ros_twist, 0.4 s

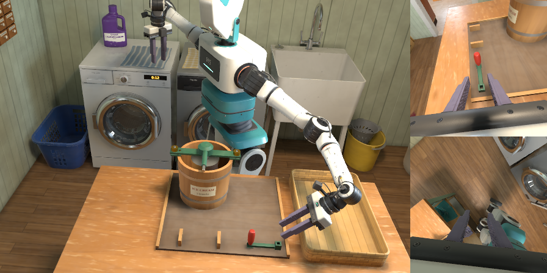R 300 -235 393, 0 0 -100, -95 -32 0, 46. L 170 711 110, 63 -33 -70, -46 -89 0, 46. Base. Camera 875 1493 1139, -37 -75 -55, -91 41 4

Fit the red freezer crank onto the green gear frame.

right_twist: {linear: {x: 0.000, y: 0.000, z: 0.000}, angular: {x: 0.00, y: 0.00, z: 0.00}}
right_gripper: {position: 0.046}
left_twist: {linear: {x: 0.003, y: -0.001, z: -0.023}, angular: {x: 0.00, y: 0.00, z: 0.00}}
left_gripper: {position: 0.042}
cmd_vel: {linear: {x: 0.000, y: 0.000}, angular: {z: 0.003}}
